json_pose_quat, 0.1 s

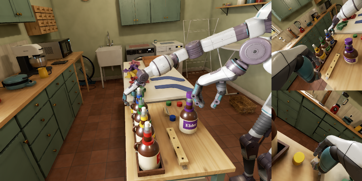R 953 -346 19, 0 0 -100, 100 0 0, 23, tips 22 37 153, 34 79 155, 9 80 154. L 620 251 317, 0 0 -100, -87 50 0, 23, tips 21 -36 153, 34 -79 154, 9 -80 154. Camera 925 804 664, -2 -91 -42, -100 6 -8
{"right": {"position": [0.953, -0.346, 0.019], "rotation": [0.002, -0.706, -0.708, 0.001], "gripper": 0.023, "thumb": [0.022, 0.037, 0.153], "index": [0.034, 0.079, 0.155], "middle": [0.009, 0.080, 0.154]}, "left": {"position": [0.620, 0.251, 0.317], "rotation": [0.000, 0.500, -0.866, -0.001], "gripper": 0.023, "thumb": [0.021, -0.036, 0.153], "index": [0.034, -0.079, 0.154], "middle": [0.009, -0.080, 0.154]}}

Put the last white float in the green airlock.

{"right": {"position": [0.953, -0.346, 0.011], "rotation": [0.001, -0.706, -0.708, 0.002], "gripper": 0.014, "thumb": [0.022, 0.041, 0.153], "index": [0.034, 0.073, 0.155], "middle": [0.009, 0.075, 0.154]}, "left": {"index": [0.034, -0.079, 0.155]}}
